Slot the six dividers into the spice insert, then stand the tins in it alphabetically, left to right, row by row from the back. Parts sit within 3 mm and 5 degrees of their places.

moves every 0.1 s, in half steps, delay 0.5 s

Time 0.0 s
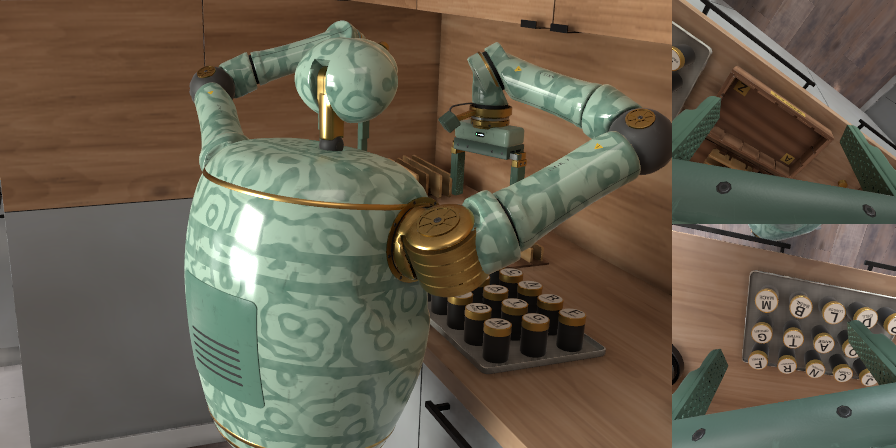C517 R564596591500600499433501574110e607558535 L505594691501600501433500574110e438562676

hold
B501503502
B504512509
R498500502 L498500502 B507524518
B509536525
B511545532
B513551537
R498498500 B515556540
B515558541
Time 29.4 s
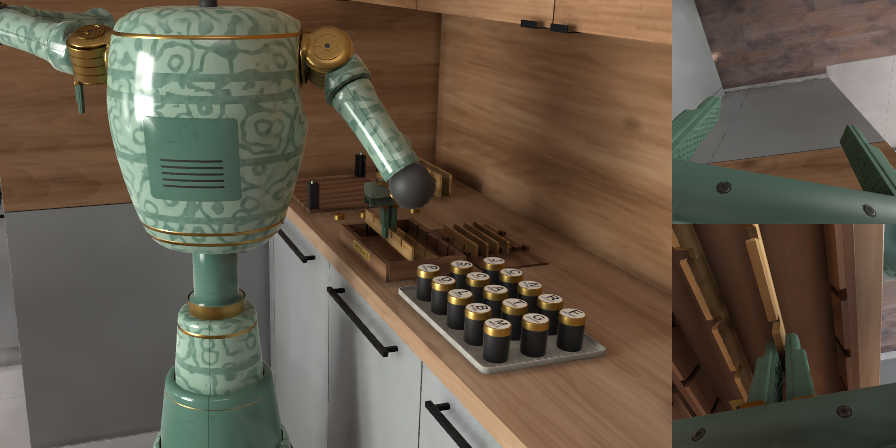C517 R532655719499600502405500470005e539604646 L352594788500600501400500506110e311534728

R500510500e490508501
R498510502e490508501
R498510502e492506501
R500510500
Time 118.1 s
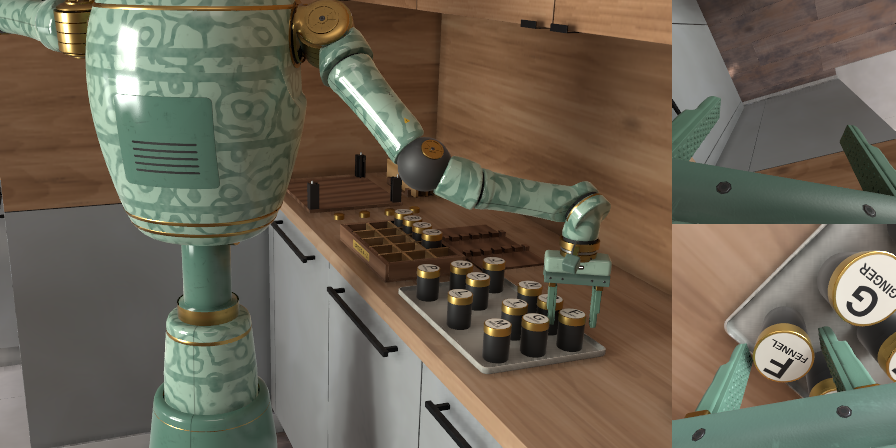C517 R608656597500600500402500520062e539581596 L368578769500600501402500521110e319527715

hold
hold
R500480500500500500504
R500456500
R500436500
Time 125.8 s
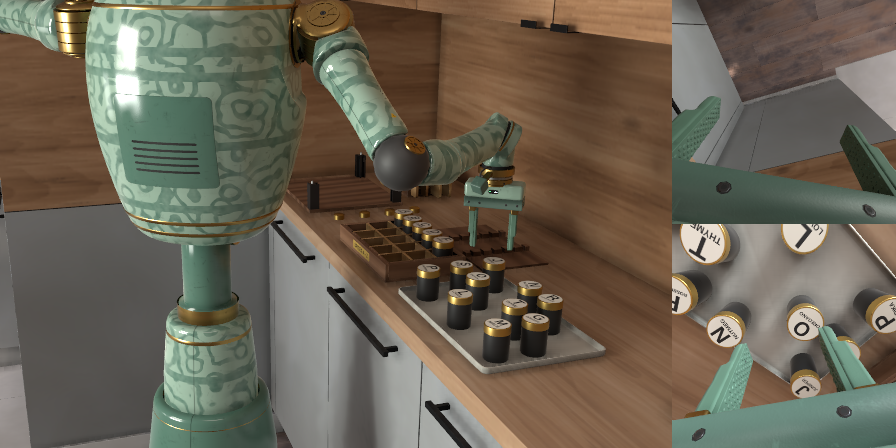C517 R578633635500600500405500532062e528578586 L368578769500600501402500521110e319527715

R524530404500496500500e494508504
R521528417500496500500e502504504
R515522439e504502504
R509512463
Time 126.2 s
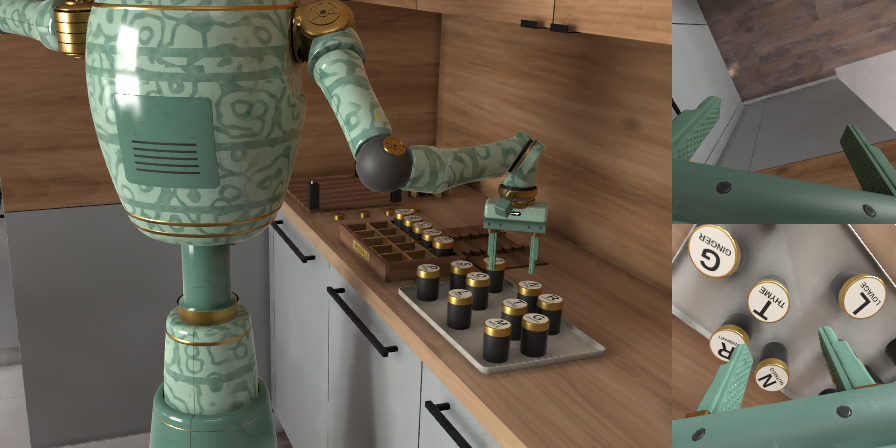C517 R584638613500600500403500526062e521578581 L368578769500600501402500521110e319527715

R503506484
hold
hold
R500512502
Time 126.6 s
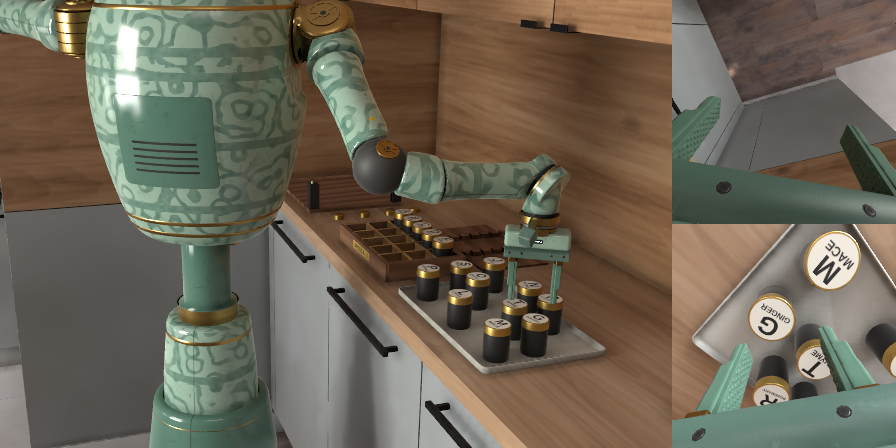C517 R589644594499600500403499523062e519579582 L368578769500600501402500521110e319527715

R500526504
R500534502498502500500
R500536502
R500532500
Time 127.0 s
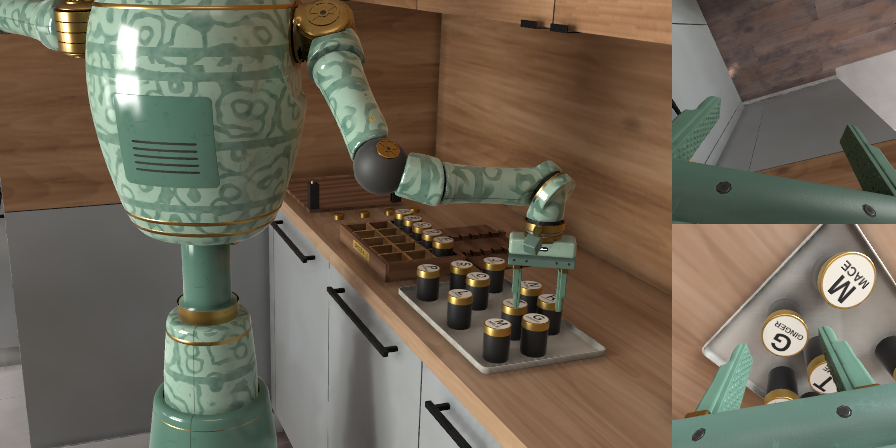C517 R590645591500600500403500523062e520579582 L368579769500600501402500521110e319527715

R500526500
R500514500
hold
hold
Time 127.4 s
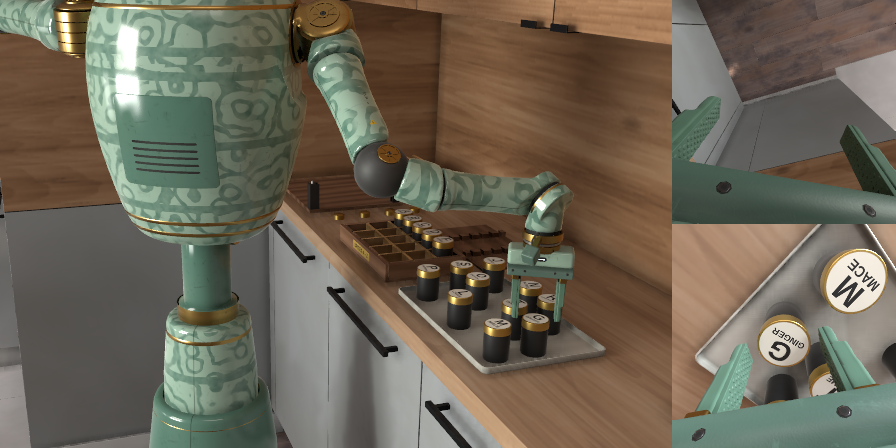C517 R590651591500600499403500524062e520581584 L368578769500600501402500521110e319527715

R500498500500500500480
hold
R500500500
hold
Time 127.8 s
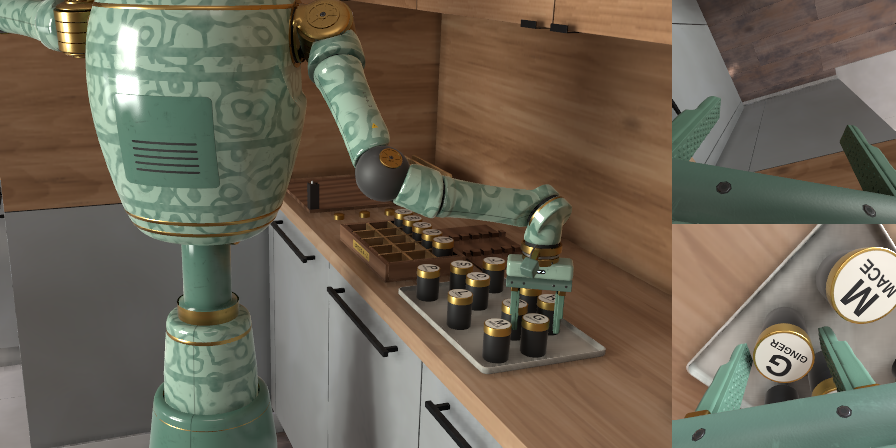C517 R590656591500600499403500524062e521583586 L368578769500600501402500521110e319527715

R500500500500500500493
hold
hold
R500478500500500500504
R500452500
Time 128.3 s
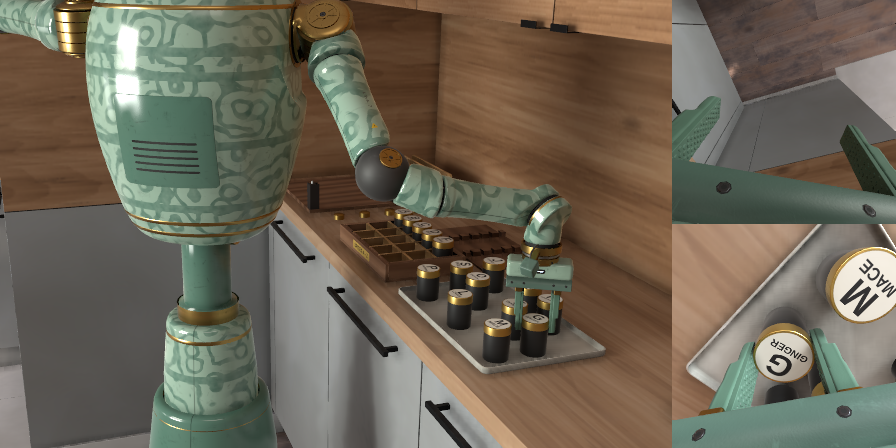C517 R590656591500600499403500524047e521583586 L368578769500600501402500521110e319527715

R498430500
R498420504502500500500e494472473
R492426523e491482481
R482438547e490498495
R474462572500502502500e492508503
R468484594500504502500e498510506
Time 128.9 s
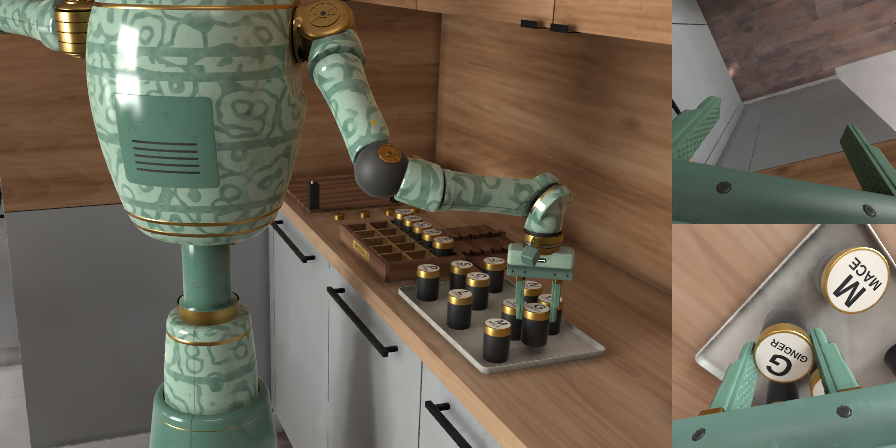C517 R590649592500600499403500524047e520581584 L368578769500600501402500521110e319527715

R464496601500504500500e501510508
R464500603502504500500e507510511
R464504601502506502500e517510515
R464504603502506502500e525510518
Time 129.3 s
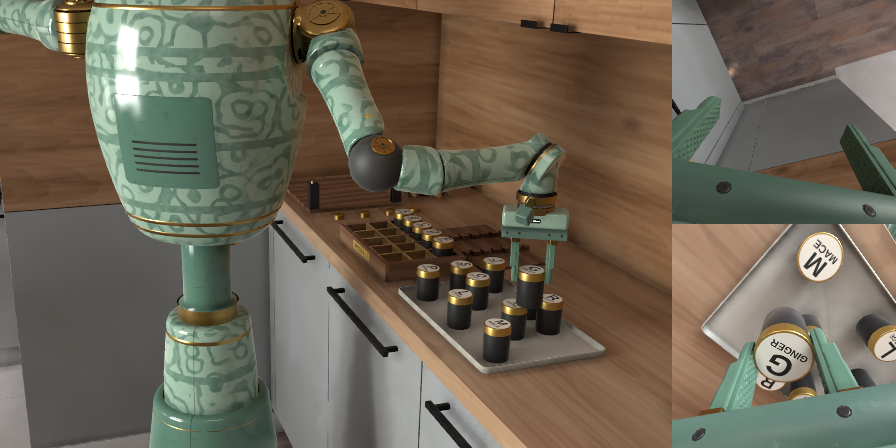C517 R587634599501600499403501524047e518577580 L368578769500600501402500521110e319527715

R464502605502504500500e530512522
R464502605502504500500e536514529
R464500603502506500500e541512533
R464500603
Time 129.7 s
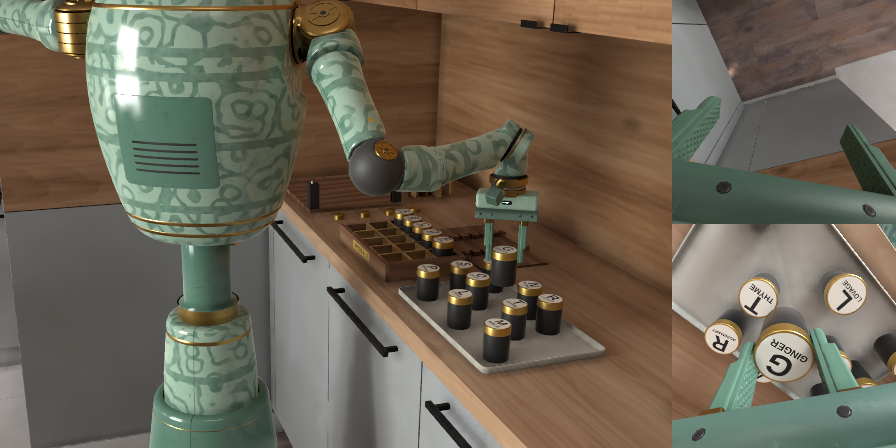C517 R579633621501600499404501527047e518579581 L368578769500600501402500521110e319527715

R464500605502504500500
R464502603502506500500
R464502603502506502500
R466500604502504502500
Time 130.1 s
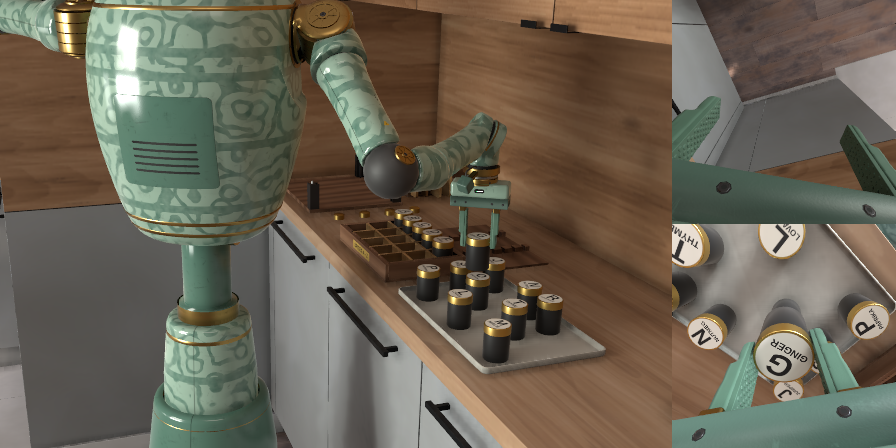C517 R570633643501600499405501531047e524582586 L368578769500600501402500521110e319527715

R466500604500504500500e550512580
R464500603500506500500e539516589
R464498603502506500500e529518593
R466500602502504500500e517520596
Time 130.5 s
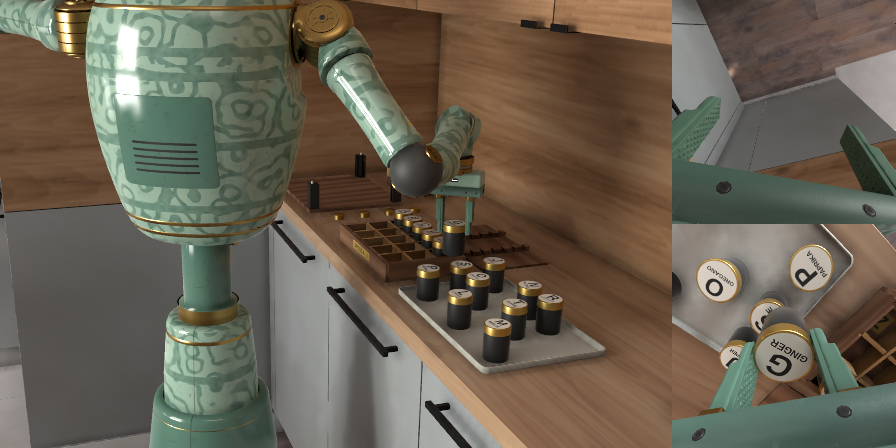C517 R561634666501600499406501535047e535584597 L368578769500600501402500521110e319527715

R466500604502506500500e504522601
R464500603502506500500e492522602
R464500603502504500500e482520603
R464500603502504500500e474516602
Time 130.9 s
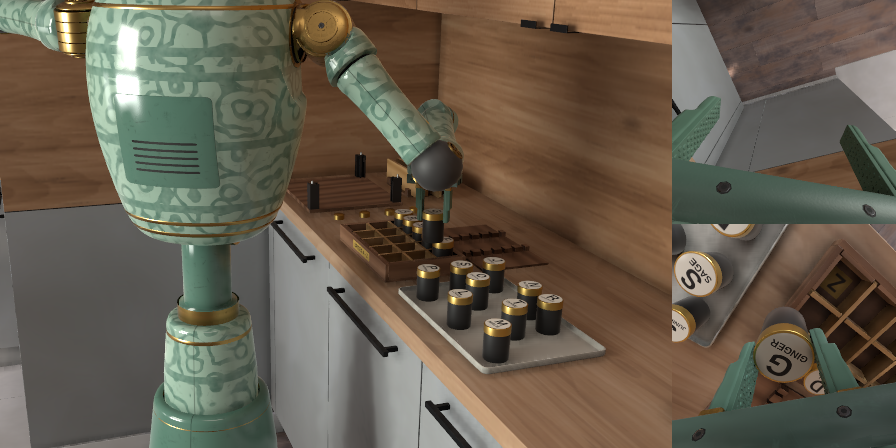C517 R553634688500600498408501538047e546586615 L368578769500600501402500521110e319527715

R464500603502506500500e466512602
R466500604e460506599
R464500603502504500500
R464500599
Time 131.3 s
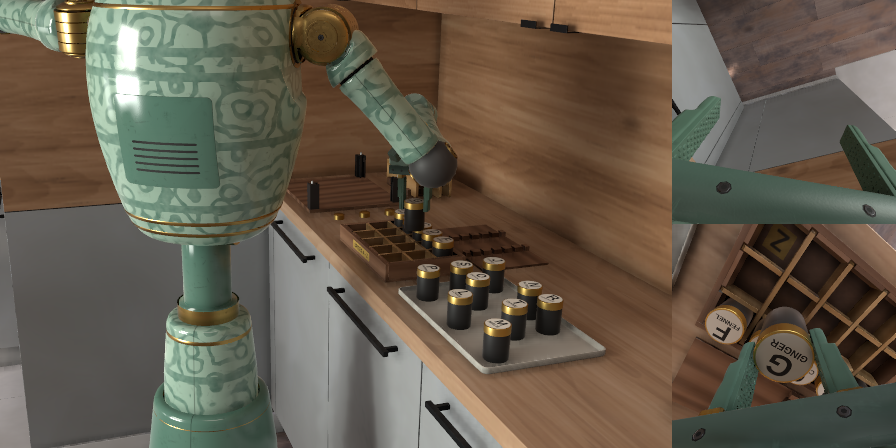C517 R544635711500600498409501542047e547591637 L368578769500600501402500521110e319527715

R472498580
R479498557
R490498529
hold
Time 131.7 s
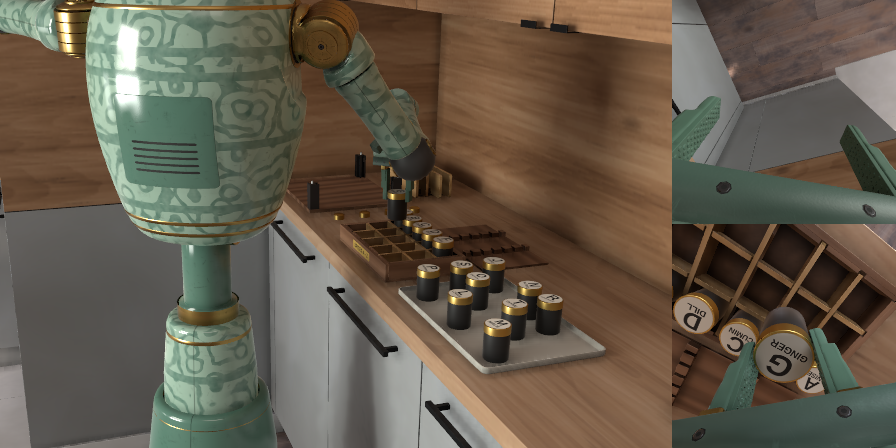C517 R536635733500600498411501545047e540593660 L368578769500600501402500521110e319527715

hold
hold
R498518500
R496540500
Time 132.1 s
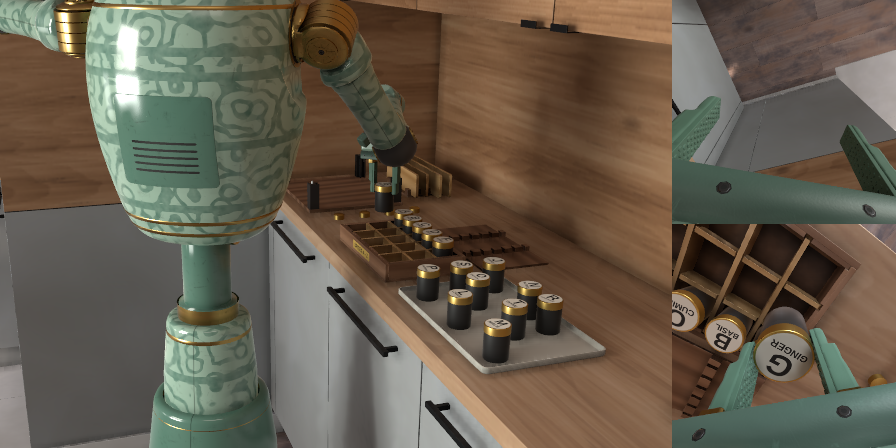C517 R530635749500600499411501546047e532590677 L368579770500600501402500521110e319527715

R496554498
R498560498
R500558498
R500550498
